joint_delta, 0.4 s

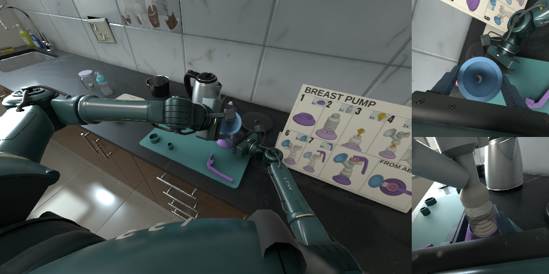R joints 29 -4 -25 60 -90 38 -83, 590 96 54, 48 87 -13, 88 -48 -1, 47. L joints 74 51 -85 127 -147 53 -11, 493 81 197, 70 -44 -57, -64 -1 -77, 77. Torso joints 458. Base. Head 19 46. Camera 106 26 527, 66 23 -72, 33 -95 0

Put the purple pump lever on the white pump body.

R500500500500501500500491 L482491494452489460483495 B500500500
